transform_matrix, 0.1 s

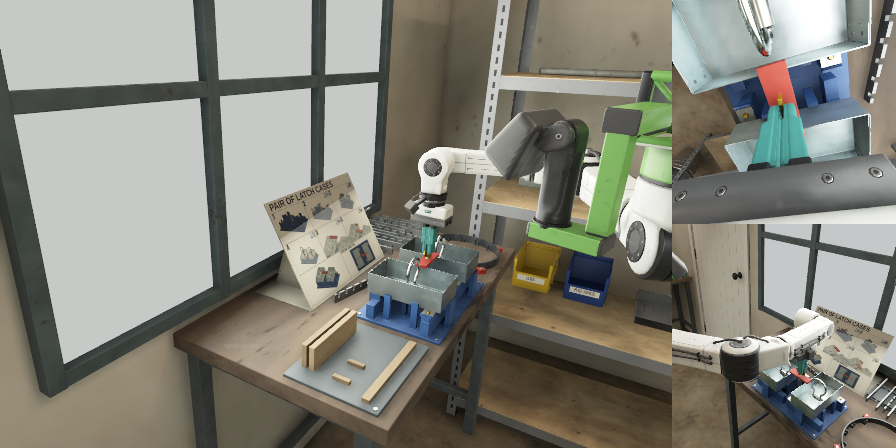R 874 -133 146, 0 0 -100, 98 20 0, 3. Base. Camera 185 841 630, 69 -64 -34, -67 -74 2
matrix: -0.198 0.980 -0.003 0.874 0.980 0.198 -0.004 -0.133 -0.003 -0.004 -1.000 0.146; gripper: 0.003
base: 0.000 0.000 0.000

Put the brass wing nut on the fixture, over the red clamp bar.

matrix: -0.008 1.000 0.001 0.874 1.000 0.008 0.004 -0.133 0.004 0.001 -1.000 0.145; gripper: 0.000
